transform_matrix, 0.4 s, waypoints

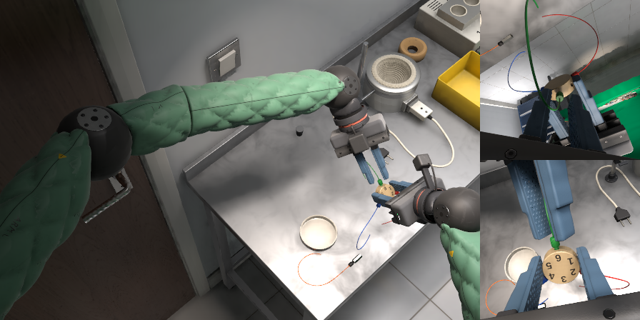R 712 -398 190, 55 45 -70, 63 -77 0, 39. L 739 -376 213, -55 -45 -70, 14 -88 46, 20. Camera 158 -187 1190, 52 9 -85, 8 -100 -6
right matrix: 0.542 0.633 0.553 0.712 0.446 -0.774 0.449 -0.398 0.712 0.003 -0.702 0.190; gripper: 0.039
left matrix: 0.824 0.140 -0.549 0.739 -0.153 -0.878 -0.454 -0.376 -0.546 0.458 -0.702 0.213; gripper: 0.020

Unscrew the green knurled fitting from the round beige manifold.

right matrix: 0.542 0.633 0.553 0.712 0.446 -0.774 0.449 -0.397 0.713 0.003 -0.702 0.190; gripper: 0.029
left matrix: 0.834 -0.024 -0.551 0.733 -0.324 -0.830 -0.454 -0.380 -0.447 0.557 -0.700 0.205; gripper: 0.015
